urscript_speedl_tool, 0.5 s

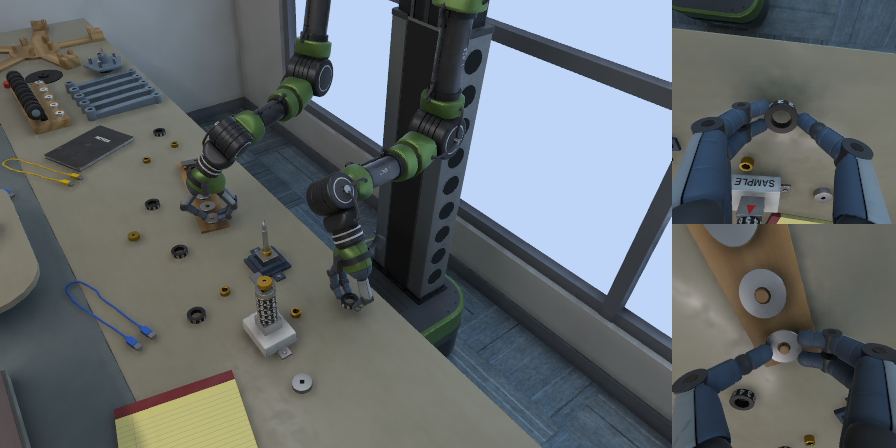R -299 831 1041, 0 100 0, 99 0 15, 24, tips 0 -20 128, 12 21 130, -12 21 130. L 41 816 763, 0 100 0, 59 0 -81, 30, tips 0 23 145, 12 -25 146, -12 -25 146. Base. Camera 848, 1 63 78, 100 -1 0

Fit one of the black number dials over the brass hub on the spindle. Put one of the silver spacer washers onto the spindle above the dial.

speedl(in_tool([0.000, 0.000, 0.000, 0.00, 0.00, 0.00]), a=5) # right
rq_move(214) # right
set_thumb([0.000, 0.000, 0.000]) # right
set_index([0.000, 0.000, 0.000]) # right
set_middle([0.000, 0.000, 0.000]) # right
speedl(in_tool([-0.045, -0.137, -0.185, -0.01, 0.01, 0.85]), a=5) # left
rq_move(224) # left
set_thumb([0.000, 0.000, 0.000]) # left
set_index([0.000, 0.000, 0.000]) # left
set_middle([0.000, 0.000, 0.000]) # left
set_base([0.000, 0.000, 0.000])
